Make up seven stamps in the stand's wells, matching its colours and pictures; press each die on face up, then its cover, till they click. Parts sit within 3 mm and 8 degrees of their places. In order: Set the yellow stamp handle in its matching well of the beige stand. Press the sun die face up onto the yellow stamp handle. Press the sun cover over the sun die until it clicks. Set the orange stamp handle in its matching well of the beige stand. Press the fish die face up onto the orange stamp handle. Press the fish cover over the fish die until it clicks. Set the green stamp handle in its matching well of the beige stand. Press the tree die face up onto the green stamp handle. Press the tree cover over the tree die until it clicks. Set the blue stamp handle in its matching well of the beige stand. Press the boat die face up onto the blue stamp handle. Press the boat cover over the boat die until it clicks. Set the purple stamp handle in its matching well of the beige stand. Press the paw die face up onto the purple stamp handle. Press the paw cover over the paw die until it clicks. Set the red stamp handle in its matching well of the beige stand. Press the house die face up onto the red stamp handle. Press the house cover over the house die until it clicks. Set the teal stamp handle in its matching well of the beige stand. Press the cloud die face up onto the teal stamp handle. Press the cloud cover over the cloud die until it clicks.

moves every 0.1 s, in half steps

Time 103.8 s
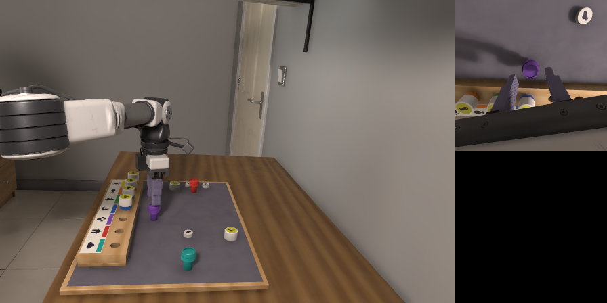C516 R461599457500600500541500409045e434533371

hold
hold
R500508500
R500518500
R500532500
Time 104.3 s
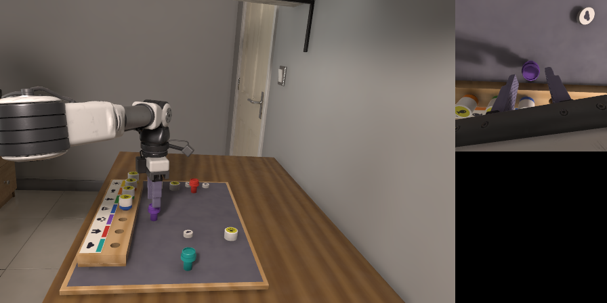C516 R461601457500600500541500409045e434533372

R501538502
R501532502
R500520500
hold
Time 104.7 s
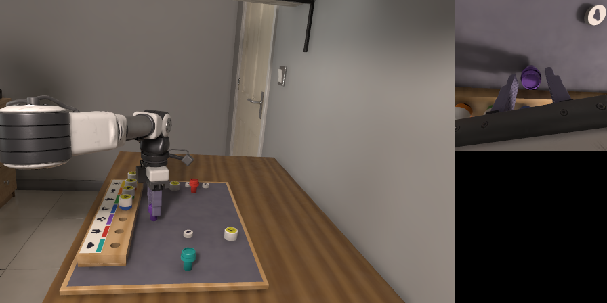C516 R461607457500600500541500409045e435536372

R500504500
hold
R500500500500500500460
R500500500500500500460
R500500500500500500460
R500500500
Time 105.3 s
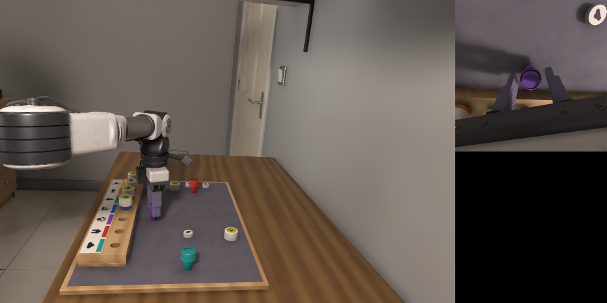C516 R461607457500600500541500409045e435537372

hold
R500500500500500500467
hold
R500500500
R500492500
